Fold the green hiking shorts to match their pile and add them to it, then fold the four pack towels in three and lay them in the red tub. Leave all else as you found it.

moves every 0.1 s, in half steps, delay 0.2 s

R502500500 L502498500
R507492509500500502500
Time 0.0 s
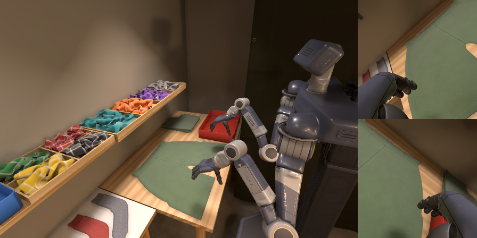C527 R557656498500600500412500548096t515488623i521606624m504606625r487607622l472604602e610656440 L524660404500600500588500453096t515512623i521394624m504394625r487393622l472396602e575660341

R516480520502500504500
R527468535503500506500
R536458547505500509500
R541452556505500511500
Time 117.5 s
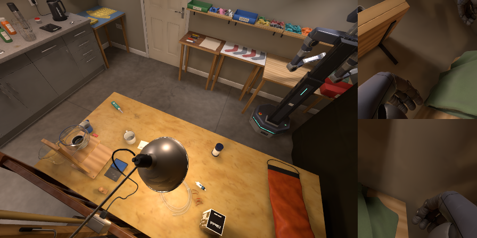C553 R999732632521595523565469569034t515522624i521571625m504572625r488571621l472574609e958734595 L963734664546586519421550464034t515477624i521428626m504428625r488428622l472426609e846736639

L471514540507518485500
L473514538505518484500
L477516536505516486500
L479514534503516488500
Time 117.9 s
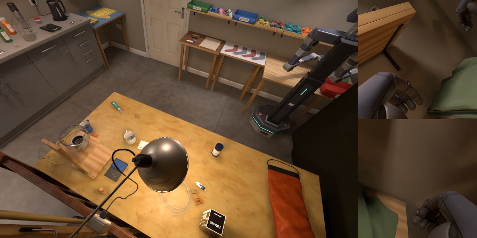C553 R999732632521595523566469569034t515522624i521571625m504572625r488571621l472574609e958734595 L957737673558580516424561478034t515477624i521428626m504428625r488428622l472426609e836735636

L479516532501516488500
L479518536499518486500
L476522544499520484500
L476524550502520482500
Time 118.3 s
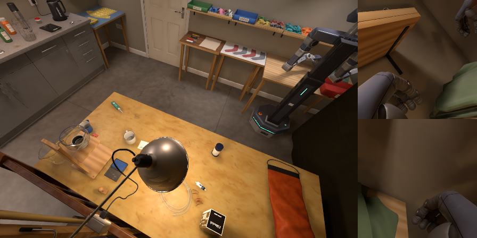C553 R999732632521595523565469569034t515522624i521571625m504572625r488571621l472574609e958734595 L953741681567574510427568488034t515477624i521428626m504428625r488428622l472426609e835735635

L476528550502520482500
L478530552501520484500
L478534552501520484500
L480536550499520486500
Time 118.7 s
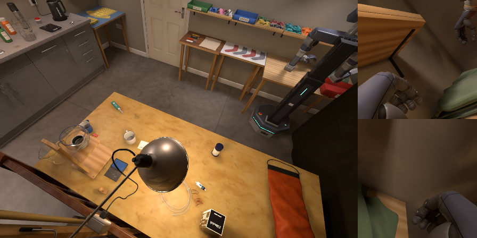C553 R999732632521595523565469569034t515522624i521571625m504572625r488571621l472574609e958734595 L948747692577564499436577499034t515477624i521428626m504428625r488428622l472426609e848736635

L480534546499518488500
L483526539501516490500
L488520529501512492500
L493510515500508496500
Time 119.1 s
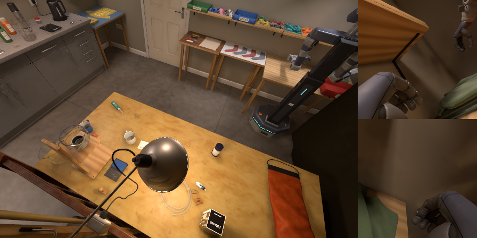C553 R999732632521595522566469569034t515522624i521571625m504572625r488571621l472574609e958734595 L944754703583555488445583507034t515477624i521428626m504428625r488428622l472426609e866734645

L496502504
hold
hold
R492498501t500498500i500502500m500502500r500503500l500502500 L492494495500494504500t500503500i500498500m500498500r500498500l500497500
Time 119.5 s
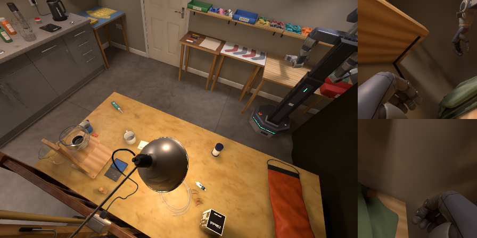C553 R999732632521595523565469569034t515522624i521571625m504572625r488571621l472574609e958734595 L943756706584553484448585510034t515477624i521428626m504428625r488428622l472426609e869733649

R486496505t500489500i500511500m500510500r500511500l500510500 L484486495499488508500t500511500i500489500m500489500r500489500l501492500
R479494506t500487500i500513500m500512500r500513500l500512500 L474478494499484512500t500513500i500488500m500488500r500488500l501489500
R475494508500498500500t500490500 L467472491499480514500
R471494512502496500500i500504500 L463468491499476514500m500496500l500495499
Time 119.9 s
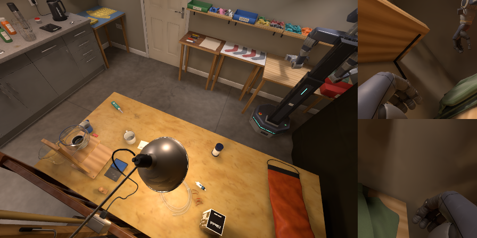C553 R999732632521595523566469569046t515516625i521578626m504578626r488578621l472580609e956734595 L941755705582557489444582507047t515484624i521422626m504422625r488421622l473420610e863735643

R469492513l500501500 L462466493501474516500
R469492511500498498500m500501500l500501500 L460466493501474516500
R471494512500496498500 L460468495499474516500l500499500
R471494512 L460470495499474516500
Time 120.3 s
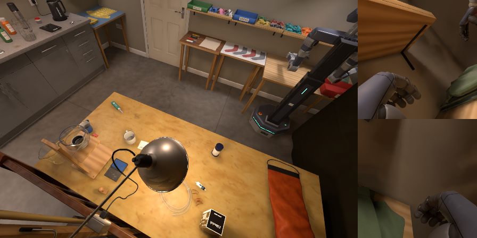C553 R999730635521595524564468570060t515509624i521584626m504584625r488585621l472586609e952735594 L933748704574567503434575495060t515491624i521416626m504416625r488415622l473414609e845736634

R471492512500498500500 L460470497499474516500
R469494509500498500500 L458470496499474514500
R469494511502496500500 L458472498497474512500
R471492512 L456472500493472511500
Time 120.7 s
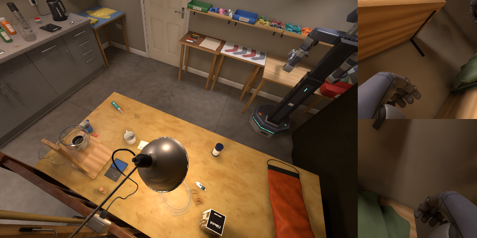C553 R999729638521595524563468571060t515509624i521584626m504584625r488585621l472587609e948736592 L924742704563576516427565480060t515491624i521416626m504416625r488415622l473413609e829733629

R471492512500496500500 L456474502493472509500
R471494512 L456474502493472509500
R471494510502498500500 L455474504491472509500
R471492510502498500500 L453474504491470509500
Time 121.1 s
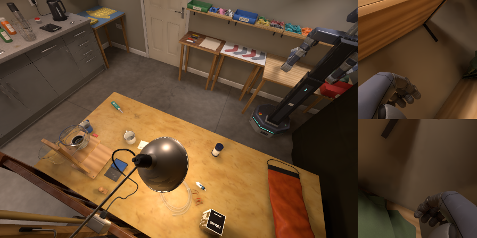C553 R999728640521595525560468573060t515509624i521584626m504584625r488585621l472587609e945736591 L914736704552581525428558462060t515491624i521416626m504416625r488415622l473413609e822729624

R471494512500496498500 L451476506493470509500
R471494512 L451476508493472509500
R469492509502498500500 L451478508493472509500
R469494509502496500500 L449478510493470509500
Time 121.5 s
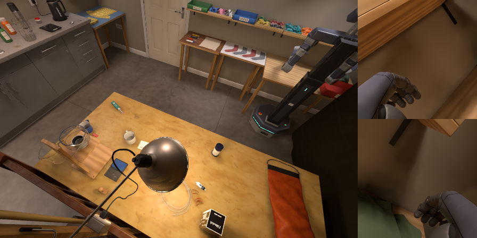C553 R999727643521594526559467574060t515509624i521584626m504584625r488585621l472587609e941736589 L903730706540586531435550443060t515491624i521416626m504416625r488415622l473413609e822728619

R471494512 L449478510491470509500
R473494510500498500500 L451478510493474509500
R475494508500498500500 L455482510495476508500
R479496506 L465486509495480508500
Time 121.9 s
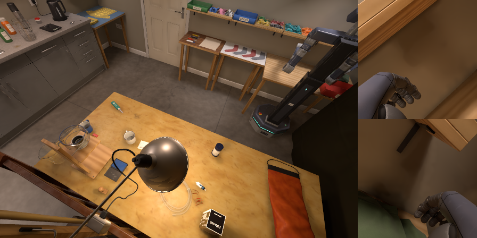C553 R999725646521594527557466575060t515509624i521584626m504584625r488585621l472587609e938736586 L891726709527591533447542427060t515491624i521416626m504416625r488415622l473413609e826729617

R486496505500498500500 L473490506496486506500
L486494503
R498498500
R498498498
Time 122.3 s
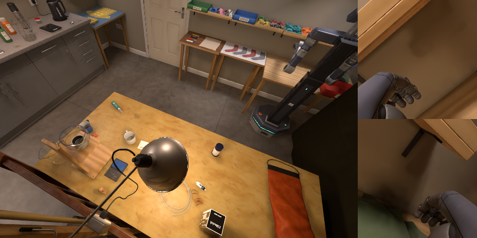C553 R999725647520594527556466575060t515509624i521584626m504584625r488585621l472587609e937736585 L884723711518593533455538419060t515491624i521416626m504416625r488415622l473413609e830731619

hold
hold
B494503501
B484507503
B474511506
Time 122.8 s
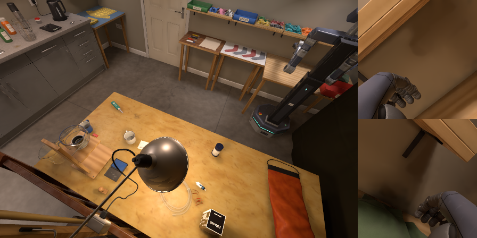C553 R999725647520594527556466576060t515509624i521584626m504584625r488585621l472587609e936736585 L883723711518593533455537419060t515491624i521416626m504416625r488415622l473413609e829731619

B464515508
B455519509
B449522511
B445524512
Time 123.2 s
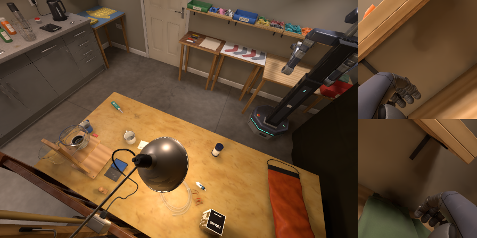C553 R995725640519594528555466577060t515509624i521585626m504584625r488585621l472587609e923736576 L867723700517593533457538418060t515491624i521416626m504416625r488415622l473413609e815731607

B442525512
B442525512
B444524512
B448523511
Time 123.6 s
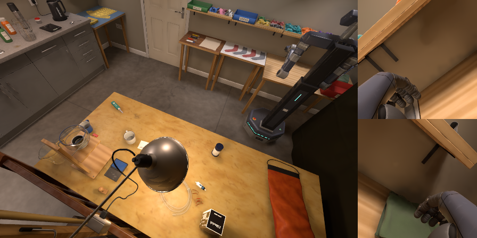C553 R971724627518594528552466579060t515509624i521584626m504584625r488585621l472587609e902736561 L841723683516593534460538416060t515491624i521416626m504416625r488415622l473413609e793731588

B454520510
B461517508
B470513506
B481508504
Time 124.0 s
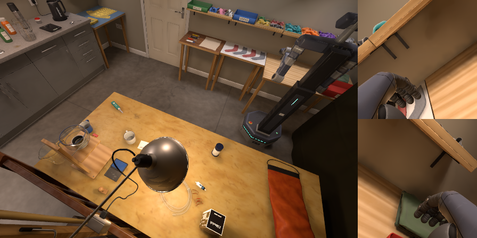C553 R951724616518594529549466580060t515509624i521585626m504584625r488585621l472587609e885736548 L820723667515593535463538415060t515491624i521416626m504416625r488415622l473413609e775731571

B491503502
B498502501
B501504500
B501508500
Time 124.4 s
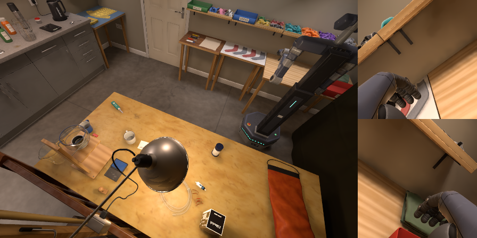C553 R947724613517594529548466581060t515509624i521584626m504584625r488585621l472587609e880736544 L815723663515593535464538415060t515491624i521416626m504416625r488415622l473413609e770731567

B500512500
B500516500
B501520500
B501523500
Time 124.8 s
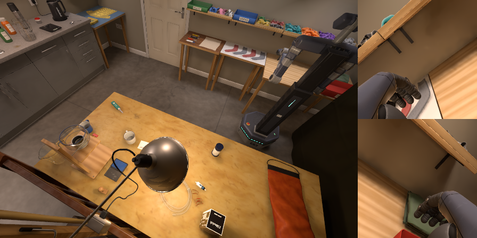C553 R943724615517594529548466581060t515509624i521584626m504584625r488585621l472587609e876736547 L811723666515593535463538415060t515491624i521416626m504416625r488415622l473413609e766731569

B501526500
B501529500
B501533500
B500536500
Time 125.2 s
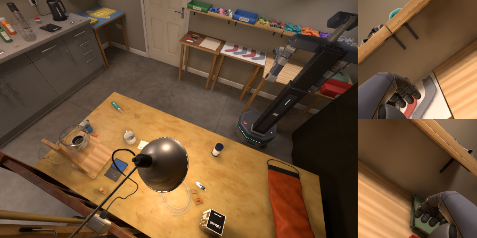C553 R933725621517594529549466581060t515509624i521585626m504584625r488585621l472587609e865736552 L801723671515593535463538415060t515491624i521416626m504416625r488415622l473413609e756731574

B500539501
B501542501
B502545500
B502548500
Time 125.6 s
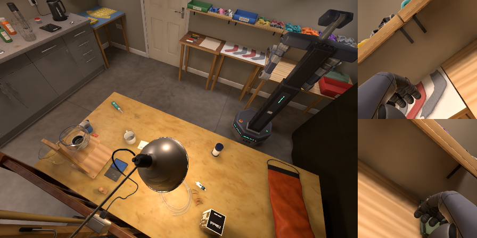C553 R917724628517594529548466581060t515509624i521584626m504584625r488585621l472587609e850736559 L784723678515593535464538415060t515491624i521416626m504416625r488415622l473413609e740731582

B501551500
B501554500
B501556500
B501558500
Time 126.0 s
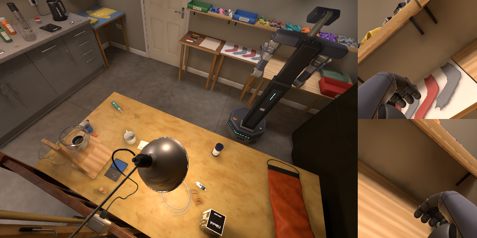C553 R896725638517594529548466581060t515509624i521584626m504584625r488585621l472587609e829736569 L764723688515593535464538415060t515491624i521416626m504416625r488415622l473413609e719731592

B502560500
B502562501
B502564501
B502566500
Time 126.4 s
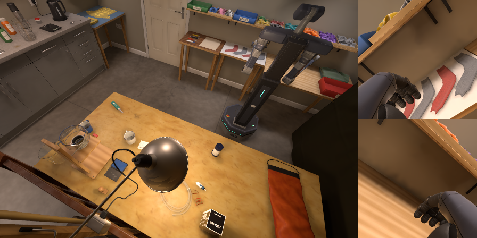C553 R872725650517594529548466581060t515509624i521584626m504584625r488585621l472587609e805736581 L740723700515593535464538415060t515491624i521416626m504416625r488415622l473413609e695731603

B502567500
B501568500
B502570500
B502571500
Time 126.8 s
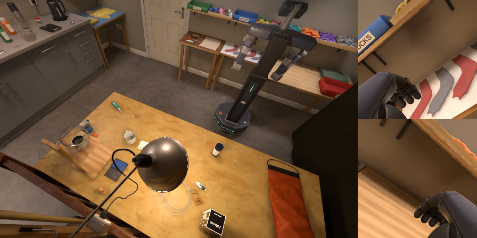C553 R845725663517594529548466581060t515509624i521584626m504584625r488585621l472587609e778736594 L713723713515593535464538415060t515491624i521416626m504416625r488415622l473413609e668731616

B502571501
B502572501
B502573500
B501573500
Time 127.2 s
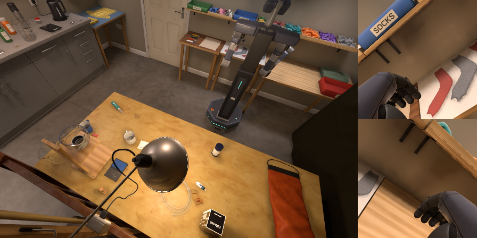C553 R816724677517594529548466581060t515509624i521585626m504584625r488585621l472587609e749736608 L683723726515593535464538415060t515491624i521416626m504416625r488415622l473413609e639731630

B501573500
B502573500
B502572500
B502572501
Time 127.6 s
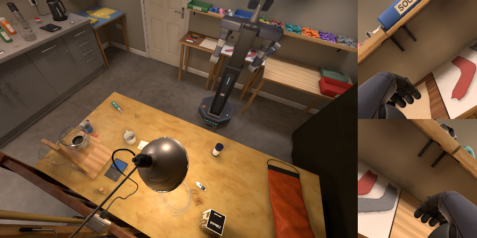C553 R786724690517594529548466581060t515509624i521584626m504584625r488585621l472587609e719736621 L654723740515593535464538415060t515491624i521416626m504416625r488415622l473413609e609731644

B502571501
B502571500
B502570500
B502568500
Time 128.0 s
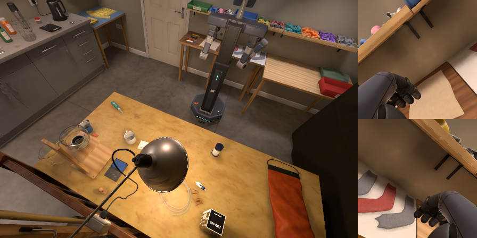C553 R757724705517594529548466581060t515509624i521584626m504584625r488585621l472587609e691736635 L625723754515593535464538415060t515491624i521416626m504416625r488415622l473413609e581731657

B502566500
B502565500
B501564501
B501562501
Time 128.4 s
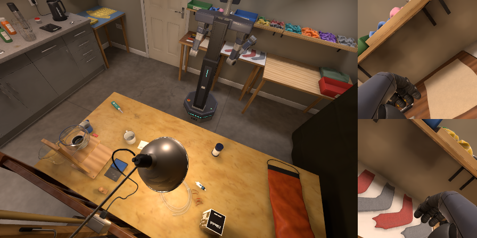C553 R730724718517594529548466581060t515509624i521584626m504584625r488585621l472587609e664736648 L597723767515593535464538415060t515491624i521416626m504416625r488415622l473413609e553731670

B502560500
B502557500
B501555500
B501553500
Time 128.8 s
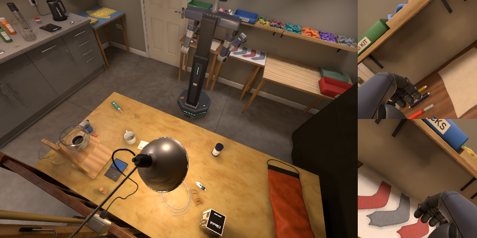C553 R705724729517594529548466581060t515509624i521584626m504584625r488585621l472587609e639736660 L573723779515593535464538415060t515491624i521416626m504416625r488415622l473413609e529731682

B501550500
B501547500
B501544500
B502541500
